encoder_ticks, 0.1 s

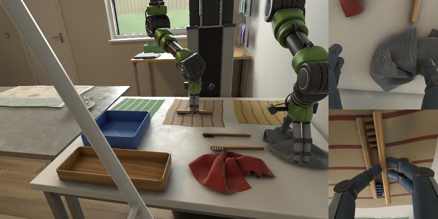R joints -36 -14 87 24 -105 37, 218 -65 37, -1 0 -100, 100 -3 -1, 6, tips 0 -10 145, 12 13 147, -12 13 147. L joints 2 25 44 -2 -110 -2, 512 243 71, 0 0 -100, -100 0 0, 126, tips 0 75 145, 12 -74 147, -12 -74 147. Torso joints 810. Base. Camera 1095 -6 451, -88 -21 -42, -19 98 -7
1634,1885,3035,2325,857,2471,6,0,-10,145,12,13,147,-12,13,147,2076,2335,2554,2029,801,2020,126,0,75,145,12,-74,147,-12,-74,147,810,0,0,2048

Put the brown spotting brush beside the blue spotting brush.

1632,1883,3028,2326,866,2469,0,0,-1,141,12,3,143,-12,4,142,2076,2335,2553,2029,801,2020,126,0,75,145,12,-74,147,-12,-74,147,810,0,0,2048
